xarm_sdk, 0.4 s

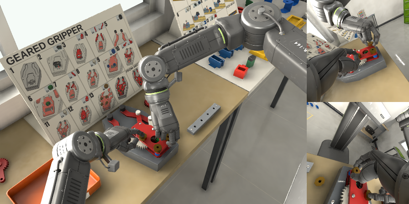R 433 -89 78, 0 0 -100, -86 52 0, 18, tips 15 24 104, 20 54 105, 5 55 106, -8 35 50, -18 34 45. L 495 2 66, -21 -26 -94, -20 95 -22, 0, tips 27 -65 79, 24 -92 102, 4 -33 53, -8 -32 49, -19 -32 46. Base. Camera 200 315 701, 40 -57 -72, -81 -59 1
right.set_servo_cartesian([433.0, -88.9, 78.2, -179.8, 0.0, -121.2])
right.set_gripper_position(185)
right.move_thumb(15.2, 24.3, 104.5)
right.move_index(20.2, 53.8, 105.2)
right.move_middle(5.5, 55.1, 105.6)
right.move_ring(-8.4, 34.9, 49.7)
right.move_little(-18.2, 33.8, 45.2)
left.set_servo_cartesian([495.1, 2.3, 65.6, -166.6, -14.6, -171.5])
left.set_gripper_position(0)
left.move_thumb(27.1, -65.1, 79.4)
left.move_index(24.4, -92.2, 101.8)
left.move_middle(4.5, -33.4, 53.4)
left.move_ring(-8.4, -31.7, 49.4)
left.move_little(-18.6, -31.5, 45.8)
base.move(0.0, 0.0, 0.0)

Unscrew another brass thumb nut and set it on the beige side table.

right.set_servo_cartesian([434.3, -87.5, 81.2, -179.7, -0.1, -153.1])
right.set_gripper_position(256)
right.move_thumb(14.2, 21.5, 104.5)
right.move_index(20.2, 57.2, 105.3)
right.move_middle(5.5, 58.6, 105.6)
right.move_ring(-8.4, 34.9, 50.6)
right.move_little(-18.1, 33.8, 45.7)
left.set_servo_cartesian([494.9, 2.9, 62.1, -167.5, -14.6, -171.2])
left.move_thumb(27.0, -65.1, 79.4)
left.move_index(22.2, -85.4, 103.9)
left.move_middle(4.4, -33.4, 53.3)
left.move_ring(-8.4, -31.9, 49.7)
left.move_little(-18.2, -31.8, 46.3)
